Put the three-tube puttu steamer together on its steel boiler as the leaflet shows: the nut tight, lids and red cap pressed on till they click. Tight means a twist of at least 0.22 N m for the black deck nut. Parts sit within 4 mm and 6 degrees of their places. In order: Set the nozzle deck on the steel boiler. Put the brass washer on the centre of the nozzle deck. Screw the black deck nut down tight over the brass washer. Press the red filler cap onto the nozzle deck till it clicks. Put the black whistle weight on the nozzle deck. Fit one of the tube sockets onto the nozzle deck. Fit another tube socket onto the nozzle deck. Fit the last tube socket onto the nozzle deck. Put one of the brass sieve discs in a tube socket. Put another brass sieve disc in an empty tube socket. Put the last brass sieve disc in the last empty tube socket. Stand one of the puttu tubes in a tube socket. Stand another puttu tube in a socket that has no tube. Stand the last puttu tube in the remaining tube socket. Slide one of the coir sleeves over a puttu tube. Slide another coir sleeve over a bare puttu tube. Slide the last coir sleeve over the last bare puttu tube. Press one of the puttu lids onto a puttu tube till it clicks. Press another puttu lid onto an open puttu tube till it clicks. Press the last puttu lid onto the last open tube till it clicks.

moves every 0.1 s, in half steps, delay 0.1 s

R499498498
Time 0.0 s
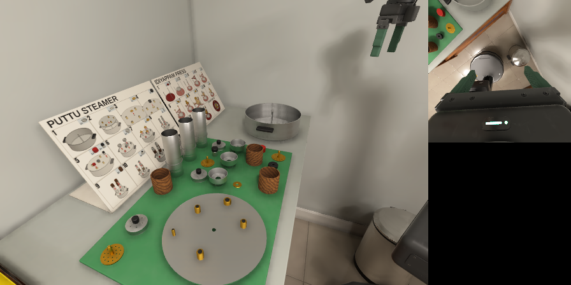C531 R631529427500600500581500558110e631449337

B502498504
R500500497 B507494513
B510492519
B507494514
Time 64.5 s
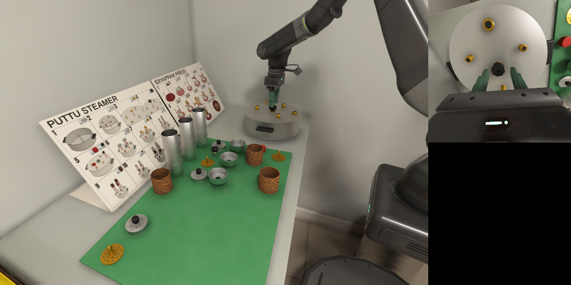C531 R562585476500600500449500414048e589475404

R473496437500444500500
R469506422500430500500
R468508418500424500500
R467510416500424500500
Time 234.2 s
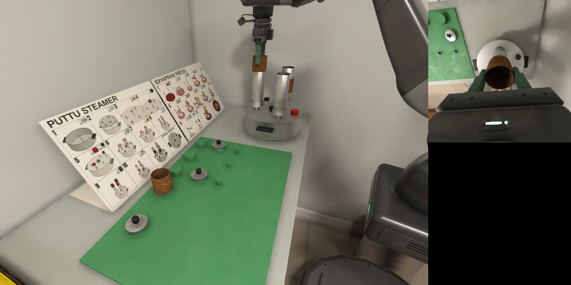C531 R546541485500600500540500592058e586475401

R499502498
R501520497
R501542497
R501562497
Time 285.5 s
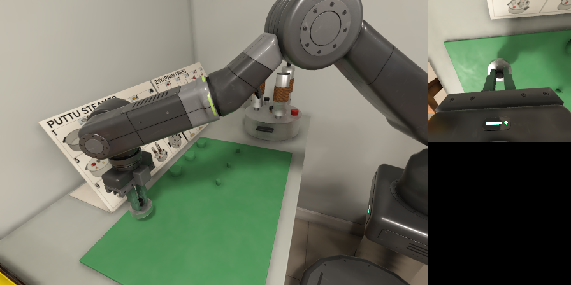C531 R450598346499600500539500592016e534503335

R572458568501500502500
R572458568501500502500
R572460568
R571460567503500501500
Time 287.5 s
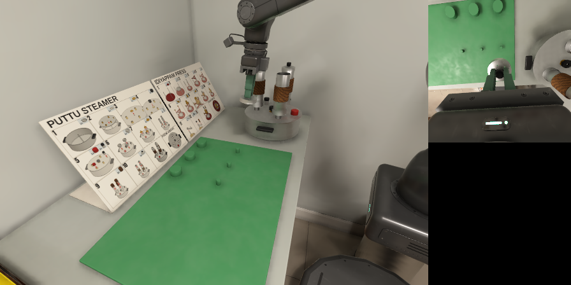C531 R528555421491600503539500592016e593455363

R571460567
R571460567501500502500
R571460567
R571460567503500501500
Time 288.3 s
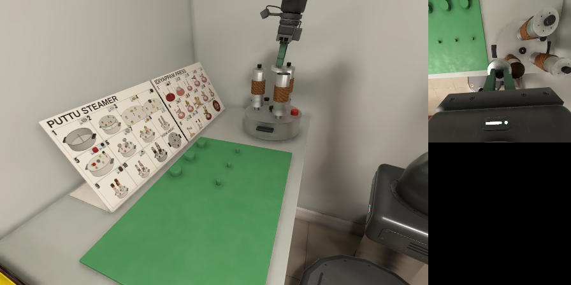C531 R559538452488599505539500592016e607452370

R538484532
R523496519503500501500
R510502509
hold
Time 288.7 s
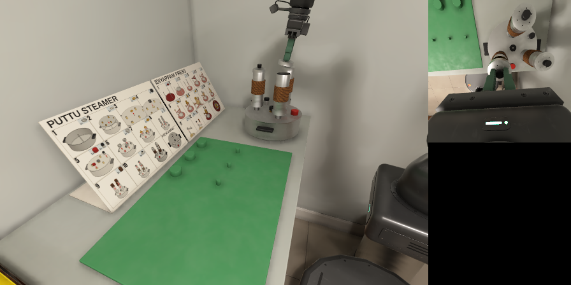C531 R566535458487599505539500592016e609453373

hold
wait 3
R500498496
R500498494
hold
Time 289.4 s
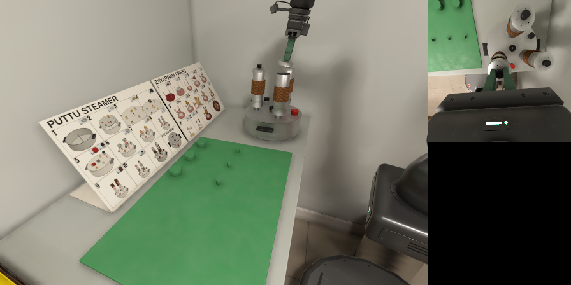C531 R566535459487599506539500592016e609453373

hold
hold
R499518498
R499534498
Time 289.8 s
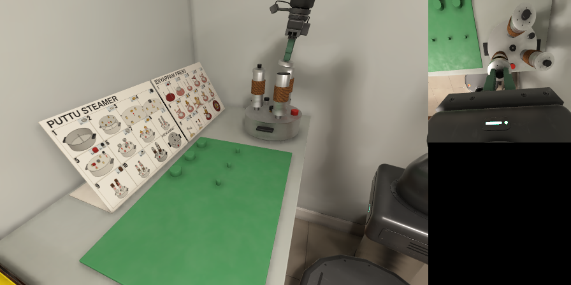C531 R566536458487599506539500592016e609453372

R499536498
R501526497
R497514499
R492504501499500498500
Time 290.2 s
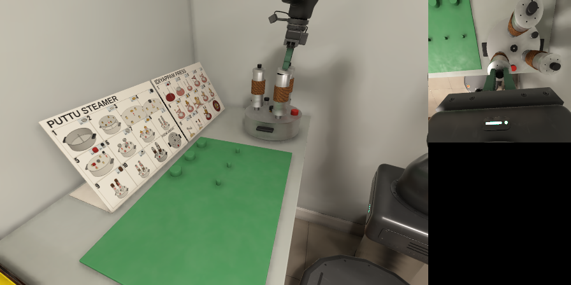C531 R566543458487599506539500592016e608453374

R494504500498500494500
R497506499496500489500
R501508497494502485500
R503508497493502483500
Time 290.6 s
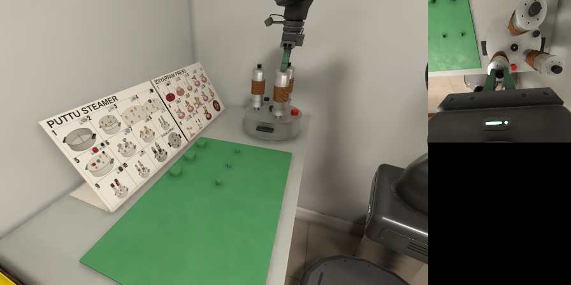C531 R564544459492600504539500592016e605455377

R501510497496500489500
R501510497
hold
hold
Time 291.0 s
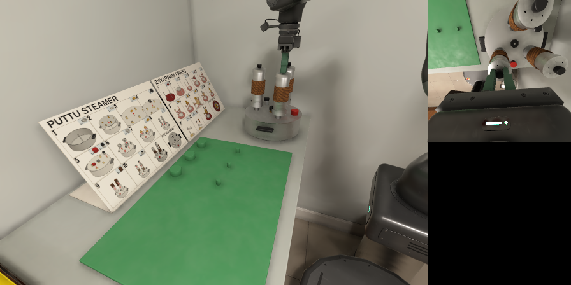C531 R565546459500600500540500592016e602457379

hold
R501510497
R501516497
R501520497
R501526497
hold
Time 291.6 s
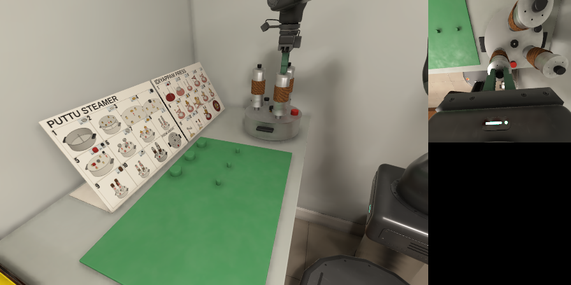C531 R565547459500600501540499592016e602457379

R499524498497500499500
hold
hold
R501512497
R501500497498500501516
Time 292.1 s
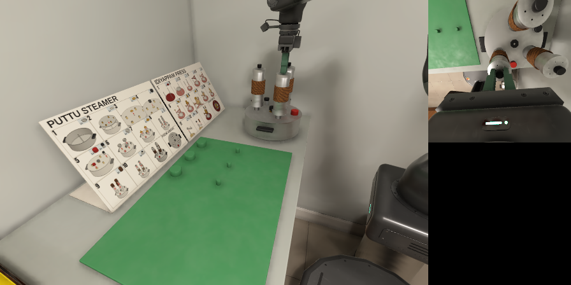C531 R565547459500600501540499592016e602457380

R501498497
hold
hold
R501494497
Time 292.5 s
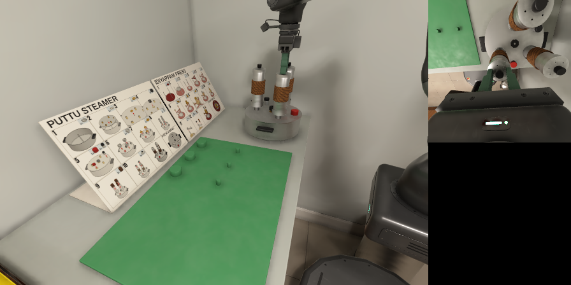C531 R565547459500600500540500592032e602457380

R501478497
R501458497
R498442490
R493440477500500500509
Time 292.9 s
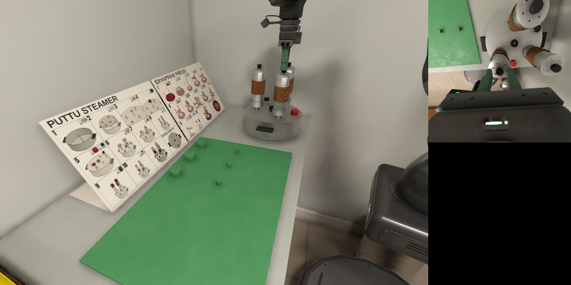C531 R565542459500600500540500592032e603456378

R484454455
R477476432500500500518
R470488413
R467494405500500500510
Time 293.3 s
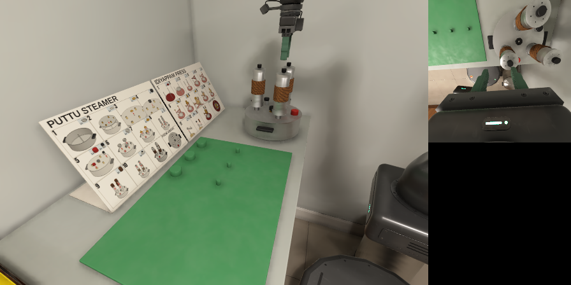C531 R562533452500600500540500592050e605453371

R466496404
R466496404500500500507
R468496414
R473496425498500501503
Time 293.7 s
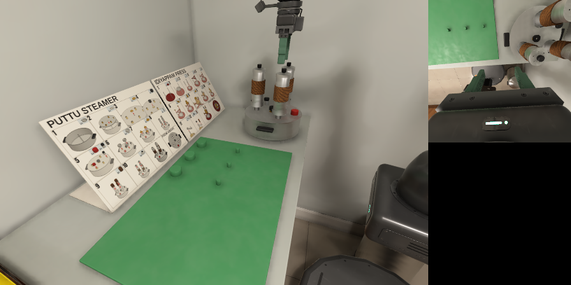C531 R553532429500600501540499592067e610449359

R481498445
R490498463
R495498483
hold
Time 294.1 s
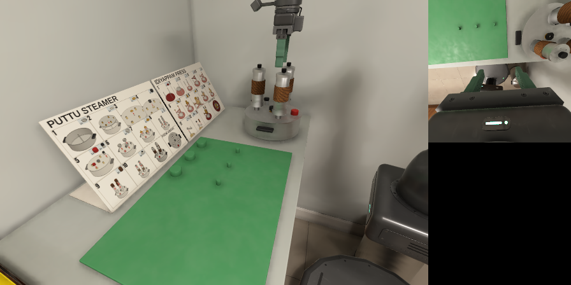C531 R549531416500600500540500592070e613448353

R500500500
hold
hold
hold
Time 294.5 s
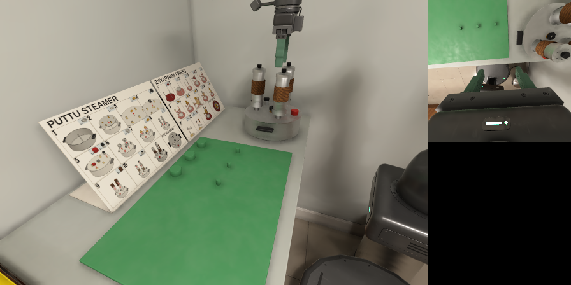C531 R548531415500600500540500592070e613448353

hold
R502500499
hold
hold
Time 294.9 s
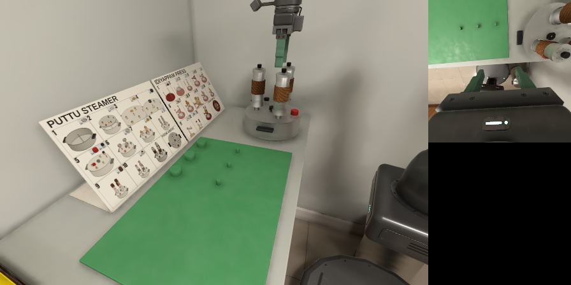C531 R548531415500600500540500592070e613448353

hold
hold
hold
hold
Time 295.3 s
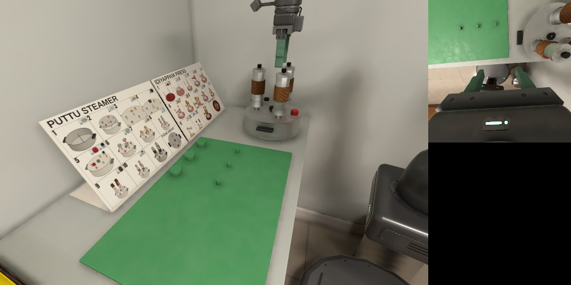C531 R549531415500600500540500592070e613448353

done
